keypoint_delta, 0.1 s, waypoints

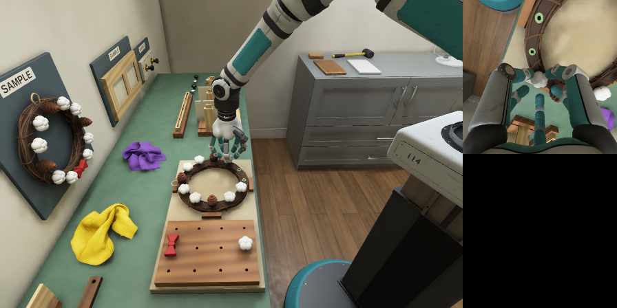R -17 550 693, 0 100 0, -93 0 38, 43, tips 0 -29 146, 27 -9 146, 18 24 147, -17 24 146, -27 -9 146. Base. Camera 649, -1 62 78, 100 1 0

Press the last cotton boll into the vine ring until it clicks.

R502475493494499499503499497t500500500i500500500m500500499r500500500l501501499 B500500500
